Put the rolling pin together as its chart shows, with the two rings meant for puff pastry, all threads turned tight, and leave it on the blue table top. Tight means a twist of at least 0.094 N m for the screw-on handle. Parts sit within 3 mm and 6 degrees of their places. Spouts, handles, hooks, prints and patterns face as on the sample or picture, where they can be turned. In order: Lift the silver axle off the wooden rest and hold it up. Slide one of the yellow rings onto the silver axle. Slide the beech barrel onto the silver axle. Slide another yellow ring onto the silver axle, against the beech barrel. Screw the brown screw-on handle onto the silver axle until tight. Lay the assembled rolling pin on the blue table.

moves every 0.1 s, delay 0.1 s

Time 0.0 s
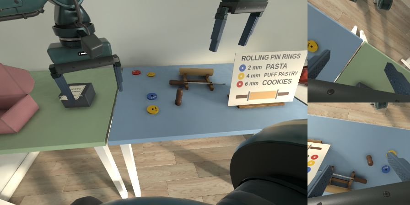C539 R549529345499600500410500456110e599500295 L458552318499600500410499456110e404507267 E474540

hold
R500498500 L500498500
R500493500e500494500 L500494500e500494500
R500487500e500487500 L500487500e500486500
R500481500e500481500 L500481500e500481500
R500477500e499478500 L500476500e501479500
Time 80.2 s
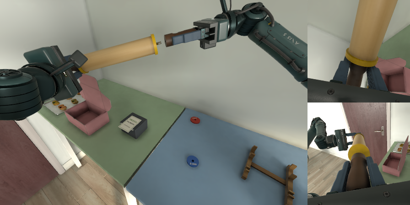C534 R508514349403521491491500600031e599539300 L438532346494511599525596491032e375511260 E494534

R496501499
R496500499500500499500
R496501499
R495501499
R494501499
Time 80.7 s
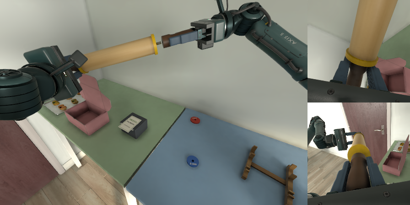C534 R505515349403522491491500600031e598539300 L438532346494511599525596491032e375511260 E494534

R494501499
R495501499
R495501499
R495501499
R495501499
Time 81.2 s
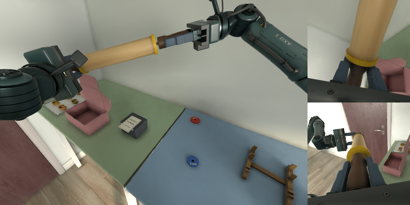C534 R502516348403522491491500600031e597539301 L438532346494511599525596491032e375511260 E494534

R494501499
R501500499 L501499499500500499500
hold
hold
L500499500
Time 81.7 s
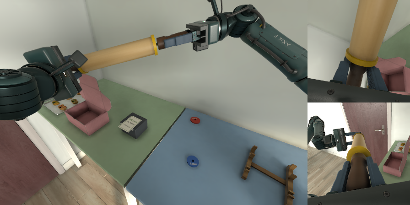C534 R502516348403522491491500600031e597540301 L438532346494511599524596490032e375511260 E494534

hold
hold
L500499499501500498500
L500498499501500497500
R500499500
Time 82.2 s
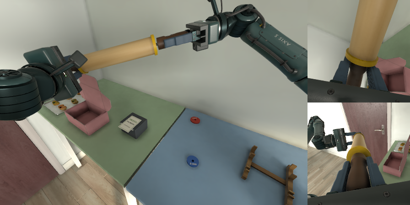C534 R502516348403522491491500600031e597540301 L438532346494511599525596491032e375511260 E494534

hold
hold
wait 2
R500500500491502499500
R500500500481505498500
R500500500469507497500
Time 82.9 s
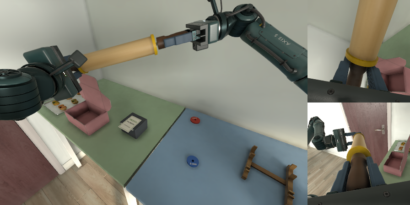C534 R502516348403522491492505600031e596539301 L438532346494511599525596491032e375511260 E494534

R500500500461510496500
R500500500457511495500
R500500500456511495500
R500500500456511495500e504487495
R500501500456511495500
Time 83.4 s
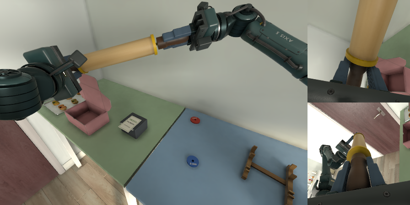C534 R502516349403522490508568573031e598535300 L438532346494511599525596491032e375511260 E494534

R500501500456511494500
R500501500455511494500
R500501500456511494500
R501501499456511494500
R500501499456511494500
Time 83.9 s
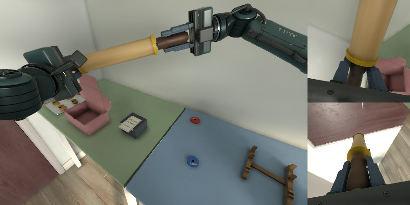C534 R502516349403522491522597497031e599530298 L438532346494511599525596490032e375511260 E494534

R500501499456511494500e501486495
R500501499456510494500
R500500498456510495500
R500500499455510495500
R500500499455510495500
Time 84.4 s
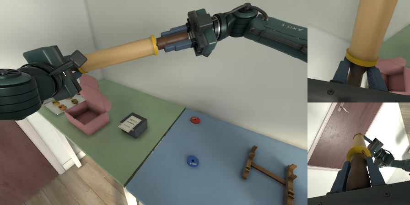C534 R502516349403522491521561424031e600524296 L438532346494511599524597491032e375511260 E494534

R500500499456510495500e499487496
R500500498456510495500
R500500498456510495500
R500500499456511495500 L500499500
R500500499456511495500
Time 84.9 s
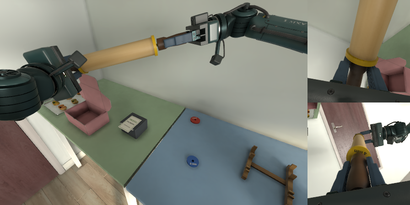C534 R502516348403522491505483402031e599518294 L438532346495511599524597491032e374511260 E494534

R500500499457510495500e497486495
R500500499465509496500
R500499499475507497500
R500500500486504498500
hold
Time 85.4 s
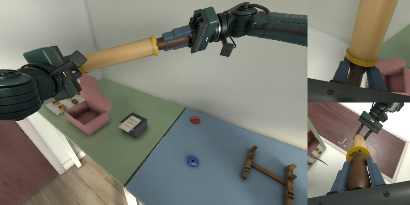C534 R502516348403522491489425435031e598513292 L438532346495511599525596491032e374512260 E494534

hold
hold
R500500500500500500512
hold
hold
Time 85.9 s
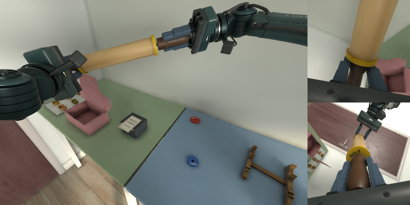C534 R502516348403522490488422439032e598513292 L438532346494511599525596491032e375511260 E494534

hold
hold
R501499500
R502499500502500500500
R502499500511498501500
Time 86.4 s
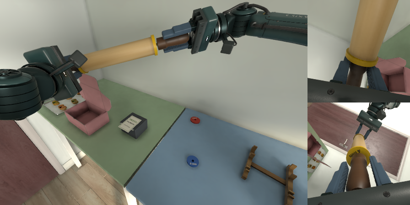C534 R502516348403522490488422439043e598513292 L438532346494511599525596491032e375511260 E494534

R501500500523495502500
R500500500537491504500
R500500500547489505500
R500500500552488505500
R500500499554487505500e502511503
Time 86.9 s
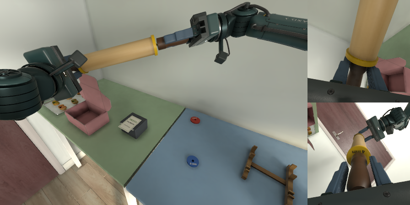C534 R503516349403523491502471404043e599517293 L438532346494511599525596491032e375511260 E494534

R500499499554487506500
R500499499553487506500
R500500500553488506500
R500500500553488506500
R500500499553487505500e500510503
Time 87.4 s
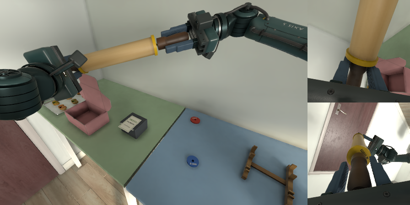C534 R502516349403522491521564426043e600524296 L438532346494511599525596491032e375511260 E494534

R500500499554487505500
R500500499554488506500
R500500499553488506500
R501499500553488505500
R500499500553487505500
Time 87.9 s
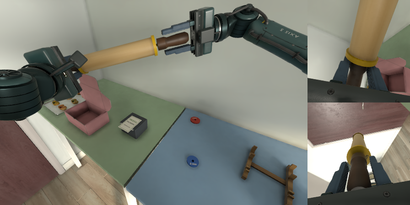C534 R503516348403522491520596518043e599531298 L438532346494511599525596491032e375511260 E494534

R500500500553487506500e497510504
R500500499553487506500
R500499499554487506500
R500500499554487505500
R500500500553488505500
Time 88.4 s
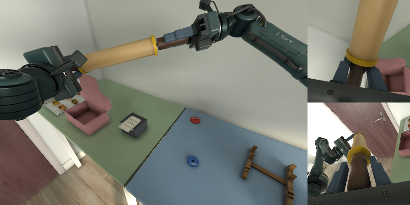C534 R503516348403522490499537593043e598537300 L438532346494511599525596491032e375511260 E494534

R500500500553488506500
R500500499553487506500e496511503
R500500499553487506500
R500499499553487505500
R499500499554487505500
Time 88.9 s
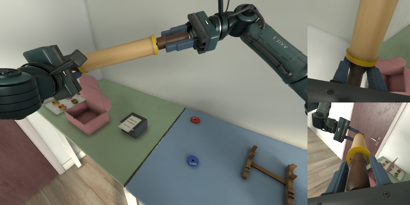C534 R503516348403522490479443580043e595543302 L438532346494511599525596491032e375511260 E494534

R500499500554488506500
R500500500553487506500e495510502
R500500500553487505500
R500500499551488505500
R500500499542490504500
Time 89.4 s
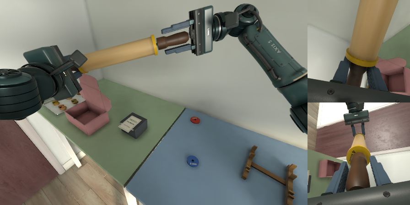C534 R503516348403523490478403491043e591548305 L438532346494511599525596491032e375511260 E494534

R500499499531493503500
R500499500517496502500
hold
R500500500501500500500
R500500499
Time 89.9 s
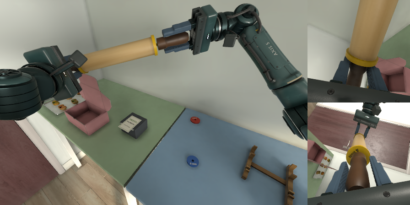C534 R503516349403523490484413454043e589551306 L438532346494511599525596491032e375511260 E494534

R500500499500500500481
hold
hold
hold
hold
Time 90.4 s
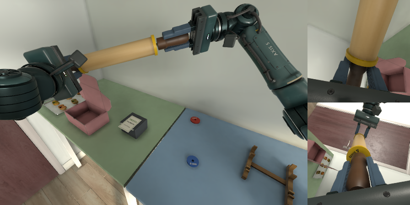C534 R503516348403523491484413454031e589551306 L438532346494511599525596491032e375511260 E494534

hold
R500500499498501500500
R500500499489503499500
R500500500477505498500
R500499500463509496500
R500499500453511495500e508489496
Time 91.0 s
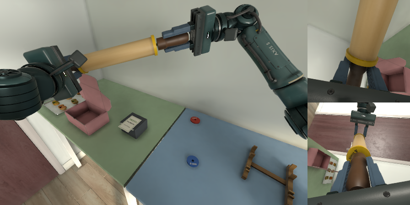C534 R502516348403522490480405476031e590551305 L438532346494511599525596491032e375511260 E494534

R500500499448513494500
R500500499447513494500
R500500500447513494500
R500500500447513494500e508487496
R500500500447513493500
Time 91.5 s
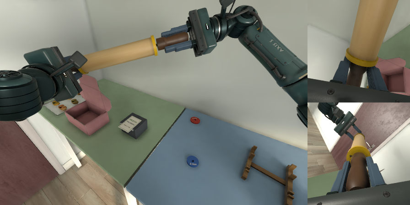C534 R502516348403522490477430568031e593546304 L438533346494511599525596491032e375512260 E494534

R500500499447513493500
R500500499447513494500
R500500499447513494500
R500500500446513494500e506485494
R500500500446513494500
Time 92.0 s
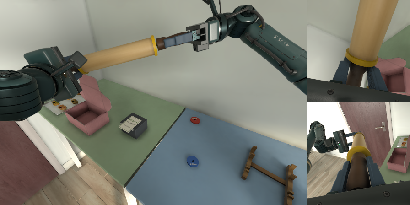C534 R502516348403522490495521598031e597540301 L438533346494511599525596491032e375511260 E494534

R500500500447513494500
R500500499447513494500
R500500499447513493500
R500500500447513493500
R500500500447513493500e503483494
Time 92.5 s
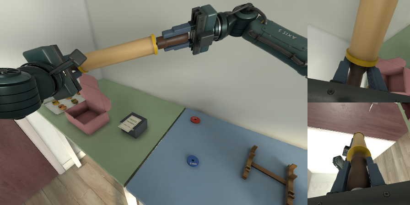C534 R502515348403522490517592534031e598533299 L438532346494511599525596491032e375511260 E494534

R500501500447513493500
R500500499447513493500
R500501499446513493500
R500500499446513493500
R500500499447512493500
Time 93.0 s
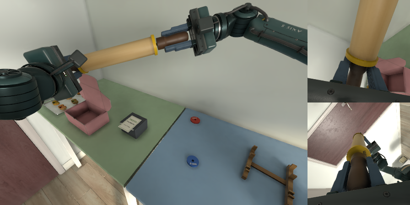C534 R502516348403522491523575438031e600526297 L438532346494511599525596491032e375511260 E494534

R500500499447512494500
R500500499447512494500e498484496
R500500500447512494500
R500500500447512494500
R500500499447513494500
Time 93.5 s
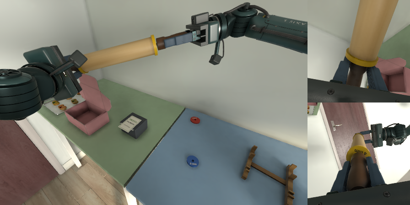C534 R502516349403522490507487401031e599519294 L438532346494511599525596491032e375511260 E494534

R500500499448512494500
R500500500457510495500
R500500500469507496500
R500500500484504497500
hold
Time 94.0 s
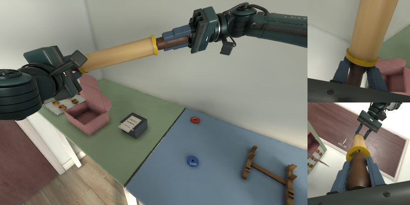C534 R502516348403522490489422438031e598514293 L438532346494511599525596491032e375511260 E494534

R500500499500501499500
hold
hold
R500500500500500499513
hold
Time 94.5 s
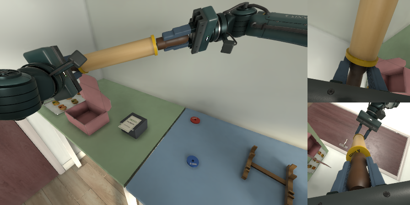C534 R502516348403522490488421439032e598513292 L438532346494511599525596491032e375511260 E494534

hold
hold
R500499499502500500500
R500500499511498502500
R500500500523495503500e501503501
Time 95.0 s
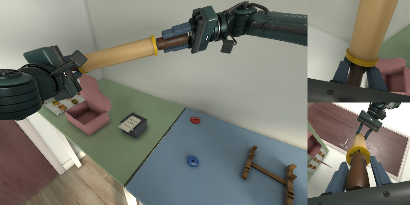C534 R502516348403523490488423437044e598513293 L438532346494511599525596491032e375511260 E494534

R501500500537492504500
R500499500548489505500
R500500499552488506500
R501500500553487506500
R501500500554487506500
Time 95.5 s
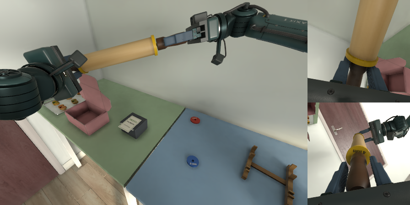C534 R502516348403522491507489401044e599518294 L438532346494511599525596491032e375511260 E494534

R500499500554488506500
R499500499554488506500e501510503
R500500499554488506500
R500499499554488506500
R500500500553488506500
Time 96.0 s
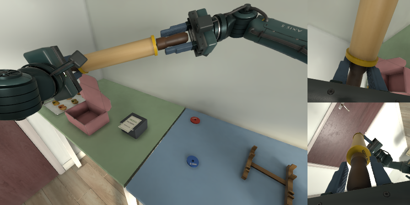C534 R502516348403521491523578441044e600525296 L438532346494511599525596491032e375511260 E494534

R500500500553487505500
R500500499553487505500
R500499499554488506500
R500500499554488506500e498512504
R500500499554487506500
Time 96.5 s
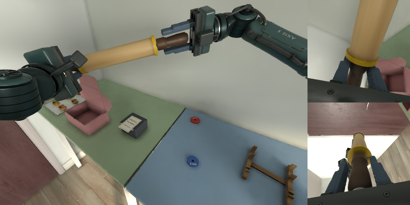C534 R502516348403522490517591538044e599533299 L438532346494511599525596491032e375511260 E494534

R500500499553487506500
R500500500553488506500e498510502
R500500500554488506500
R500499499554487506500
R500500499553487506500
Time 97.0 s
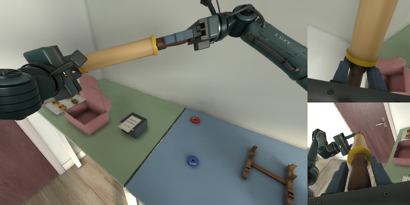C534 R502516348403522490494518598044e597538301 L438532346494511599525596491032e375511260 E494534

R500500500553487506500
R500500500554488506500e495509505
R500500499554488506500
R500500499554488506500
R500500499553487505500
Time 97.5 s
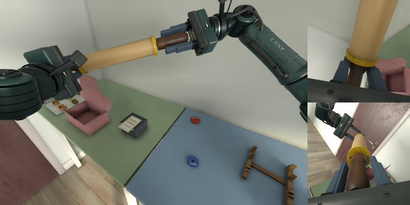C534 R502516348403522490477428565044e594545303 L438532346494511599525596491032e375511260 E494534

R500499500553487505500
R500499500554488506500e494509503
R500500499552488506500
R500500499543490505500
R500500500531493503500
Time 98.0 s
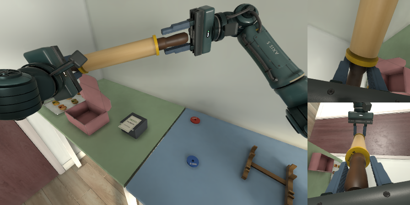C534 R502516348403523490481406473044e590550305 L438532346494511599525596491032e375511260 E494534

R500499500517496501500
hold
R500500499
hold
hold
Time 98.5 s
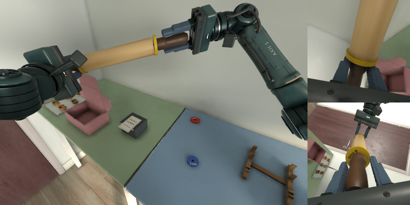C534 R502516348403523490484414452044e589551306 L438532346494511599525596491032e375511260 E494534

hold
R500500499500500501481
hold
R500499500500500500500
R500499500
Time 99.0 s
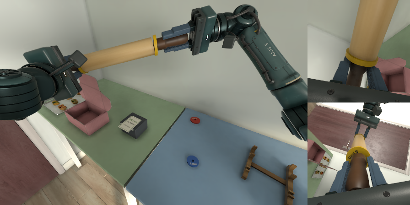C534 R502516348403522490485413452032e589552306 L438532346494511599525596491032e375511260 E494534

hold
hold
R500500499494502499493
R500499499484504498504
R500499499470507497500
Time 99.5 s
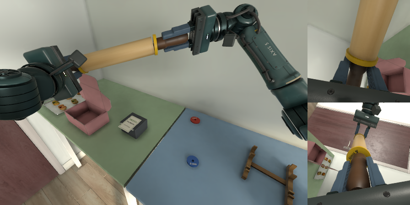C534 R502516348403523490483411459031e589552306 L438532346494511599525596491032e375511260 E494534

R500500500457511496500e509490496
R500500500450513495500
R501500500447513494500
R500500500447513494500
R500500500447513493500
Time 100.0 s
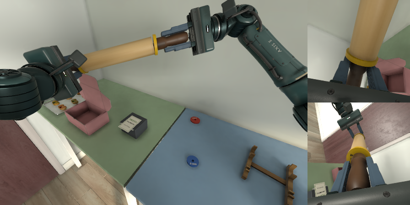C534 R502516349403522490476413542031e592547304 L438532346494511599525596491032e375511260 E494534

R500500499447513493500e508486496
R500500499447513493500
R500500499446513493500
R500500499446513494500
R500500500447513494500
